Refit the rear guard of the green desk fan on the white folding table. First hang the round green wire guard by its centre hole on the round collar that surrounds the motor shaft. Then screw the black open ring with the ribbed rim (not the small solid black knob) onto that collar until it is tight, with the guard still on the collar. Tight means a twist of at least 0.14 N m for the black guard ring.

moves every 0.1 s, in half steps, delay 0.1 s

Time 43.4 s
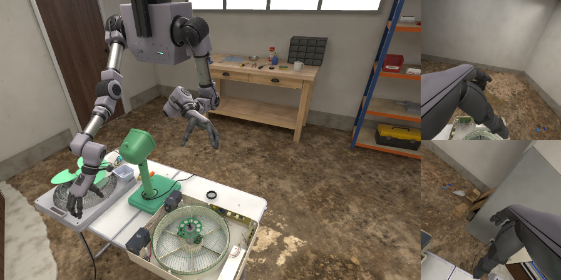C532 R370685422500600500452500412096t515488623i526605624m505606625r484606622l460602603e377599517 L484619430487565425404509525096t515512623i526395624m505394625r484394622l460398603e494624540

hold
R470494501493512505500
R422486506484528513500
R388478512477540520500
R379470514474544523500
R383464515472542523500
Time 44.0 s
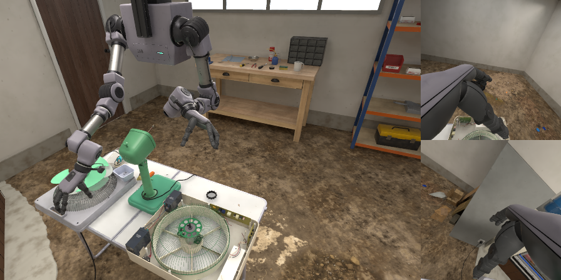C532 R353681423489599489436485425096t515488623i526605624m505606625r484606622l460602603e378604522 L484619430487565425404509525096t515512623i526395624m505394625r484394622l460398603e494624540

R384460521470538524500
R389452526468536526500
R392446530464534527500
R398440533464530527500
R403436536463526529500
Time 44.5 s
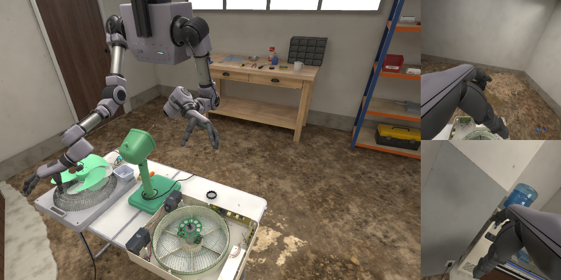C532 R323669428463588470423453457096t515488623i526605624m505606625r484606622l460602603e377610530 L484619429487565425404509525096t515512623i526395624m505394625r484394622l460398603e494624540

R404428540461522531500
R410426543461518533500
R418420543460512536500
R428416541460504536500
R440414539462494537500
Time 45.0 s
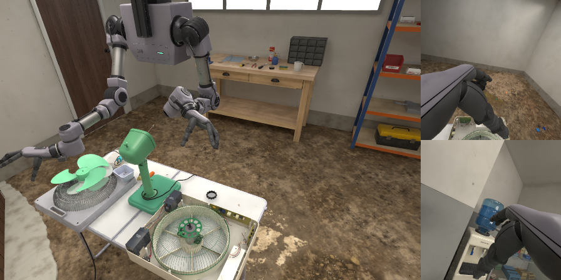C532 R299649438436559451436423491096t515488623i526605624m505606625r484606622l460602603e376614537 L484619429487565425404509525096t515512623i526395624m505394625r484394622l460398603e494624540

R451414533465486541500
R465418523471478540500
R481426509476468537500
R494436499484460533500
R506448487493454530500
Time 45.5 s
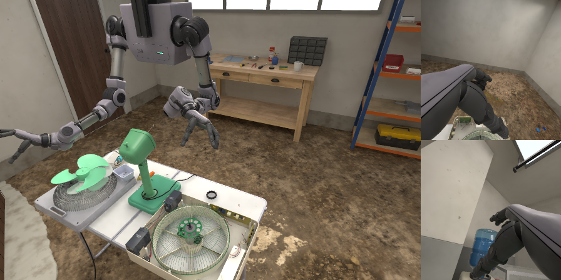C532 R289626443435521427465407504096t515488623i526605624m505606625r484606622l460602603e371617542 L484619430487565425404509525096t515512623i526395624m505394625r484394622l460398603e494624540

R512456477501450526500
R517464472508448523500
R521468470513450518500
R521464468517448517500
R517454469521448516500
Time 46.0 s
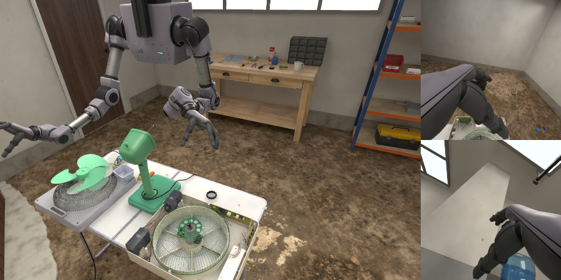C532 R294616436468516406486402488096t515488623i526605624m505606625r484606622l460602603e361615544 L484619430487565425404509525096t515512623i526395624m505394625r484394622l460398603e494624540

R513440469523450516500
R510424476526452518500
R509406484526454522500
R503390495531458525500
R501382504533464527500
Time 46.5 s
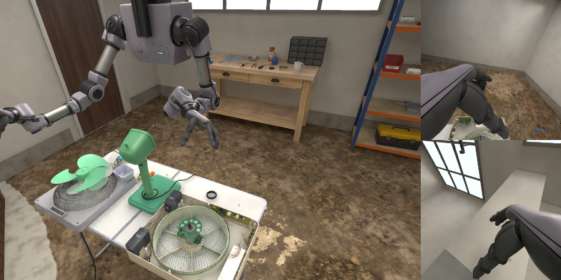C532 R299597430504535406512407466096t515488623i526605624m505606625r484606622l460602603e344607542 L484619430487565425404509525096t515512623i526395624m505394625r484394622l460398603e494624540

R497410509528474519500
R497456507
R500490502504496501500
R500498500
hold
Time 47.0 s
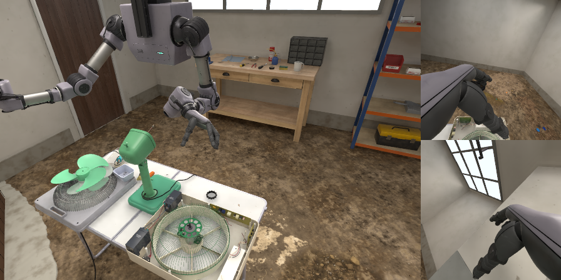C532 R299583432512550414528415455096t515488623i526605624m505606625r484606622l460602603e332598542 L484619430487565425404509525096t515512623i526395624m505394625r484394622l460398603e494624540

B498501498
B493505494
B487509489
B480514483
B473519477
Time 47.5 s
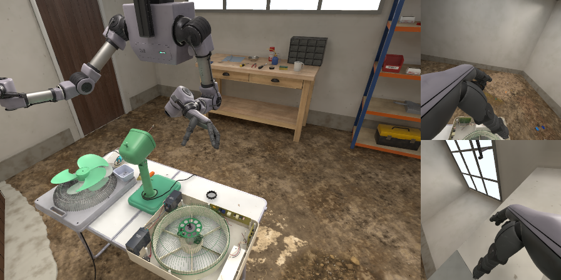C532 R300583436511550414527415454096t515488623i526605624m505606625r484606622l460602603e334598545 L485619430486565425404509527096t515512623i526395624m505394625r484394622l460398603e496624541

B466524471
B460529466
B456532462
B452536458
R502502500 B448538455
